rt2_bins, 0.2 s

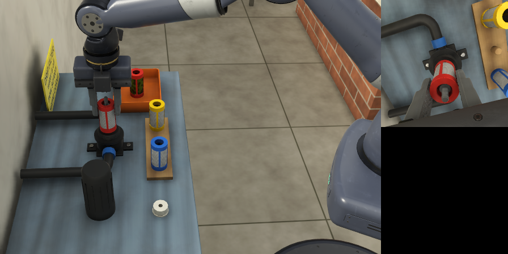R 659 164 934, 1 0 -100, -88 -47 -1, 36. Camera 213 832 1569, 27 -71 -65, -92 -39 4

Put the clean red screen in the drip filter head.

0 128 128 127 128 128 128 182
